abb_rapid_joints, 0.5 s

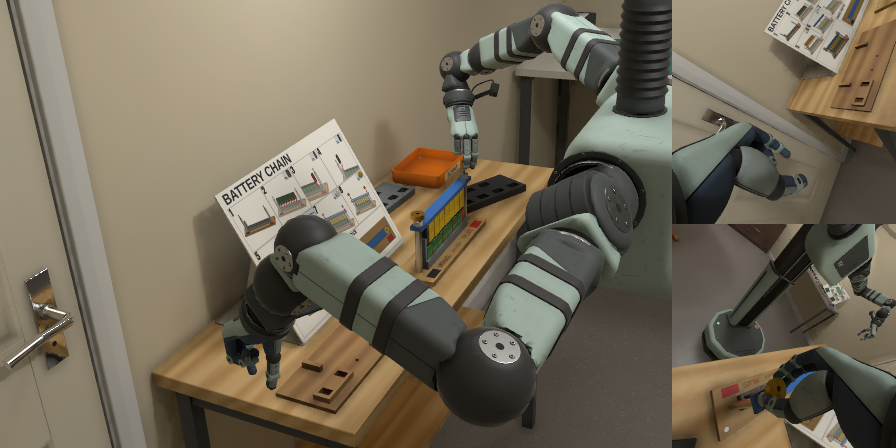R joints 118 41 -2 54 -23 -90 -131, 468 -440 955, 1 -1 -100, -50 87 -1, 20, tips 12 23 104, 20 55 105, 5 55 105, -9 36 47. L joints 150 98 50 112 74 -3 -93, 413 418 994, 0 0 -100, -94 35 1, 16, tips 13 -19 105, 13 -60 105, 5 -36 62, -9 -34 55. Torso joints 744. Base. Camera -142 1116 1623, 47 -77 -43, -87 -49 -7
T_ROB_R: MoveAbsJ [117.6,40.8,-2.2,54.5,-23.1,-89.9,-130.7], vmax, fine, tool0;
T_ROB_R: g_MoveTo 19.9;
T_ROB_R: Set_thumb [11.7,22.7,104.3];
T_ROB_R: Set_index [19.6,55.4,105.0];
T_ROB_R: Set_middle [4.8,55.0,104.9];
T_ROB_R: Set_ring [-8.8,35.8,47.0];
T_ROB_L: MoveAbsJ [149.9,98.1,50.0,112.3,74.0,-2.7,-92.5], vmax, fine, tool0;
T_ROB_L: g_MoveTo 16.2;
T_ROB_L: Set_thumb [13.2,-19.2,104.9];
T_ROB_L: Set_index [12.8,-59.6,105.3];
T_ROB_L: Set_middle [4.8,-36.4,62.4];
T_ROB_L: Set_ring [-8.6,-33.9,55.0];
Set_torso [744.2];
Set_base [0.0,0.0,0.0];

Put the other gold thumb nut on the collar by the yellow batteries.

T_ROB_R: MoveAbsJ [115.9,41.7,-0.1,52.8,-23.6,-89.1,-131.8], vmax, fine, tool0;
T_ROB_R: g_MoveTo 5.1;
T_ROB_R: Set_thumb [13.7,36.7,100.3];
T_ROB_R: Set_index [18.4,47.9,103.0];
T_ROB_R: Set_middle [5.5,48.8,102.0];
T_ROB_L: g_MoveTo 16.6;
T_ROB_L: Set_thumb [13.1,-19.3,104.9];
T_ROB_L: Set_index [13.0,-59.1,105.4];
T_ROB_L: Set_middle [4.7,-36.5,62.6];
T_ROB_L: Set_ring [-8.6,-33.5,54.3];
